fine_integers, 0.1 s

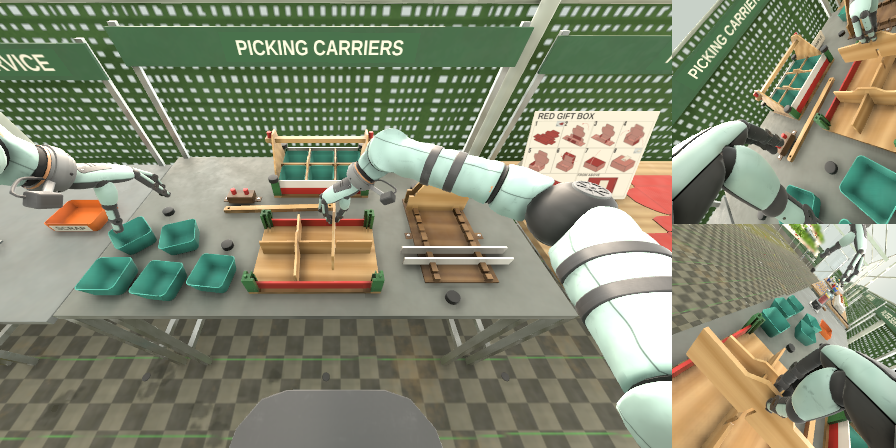R 520 5 160, -1 4 -100, -3 100 4, 1, tips 13 33 105, 18 47 106, 3 47 106. L 442 361 272, -1 0 -100, -94 34 1, 81, tips 13 10 103, 18 -89 104, 3 -90 105. Base. Head 0 42. Camera 136 1 578, 66 0 -75, 0 -100 0
52048,495,16031,535,-31309,-664,140,1308,3313,10471,1784,4728,10582,302,4699,10576,44218,36060,27247,17988,-25686,-50,8060,1268,1036,10330,1784,-8905,10425,342,-8954,10524,0,0,0,-15,7336

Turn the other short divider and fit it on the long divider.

52077,484,15776,676,-31382,-510,0,1371,4480,10062,1729,4051,10345,338,4269,10415,44213,36090,27241,17988,-25682,-57,8060,1268,1035,10330,1784,-8905,10425,342,-8955,10524,8,11,3,-13,7336
